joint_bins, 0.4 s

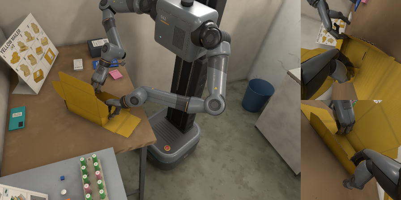R joints 31 74 -67 132 16 -57 52, 474 -185 861, 9 -23 -97, 88 47 -3, 52, tips 17 13 124, 27 83 125, 6 81 125, -13 40 67. L joints 28 41 -59 109 28 -37 -19, 543 4 832, 52 -2 -86, -14 98 -11, 0, tips 15 -41 122, 24 -54 125, 6 -54 124, -13 -53 121. Torso joints 672. Base. Camera 908 673 1743, -48 -49 -72, -75 66 5

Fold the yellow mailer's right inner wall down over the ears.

127 127 128 129 126 124 131 132 128 128 128 127 126 128 128 128 128 128 128 128 128 127 128 127 128 129 128 0 127 128 128 129 127 129 128 128 128 128 128 128 128 128 128 128
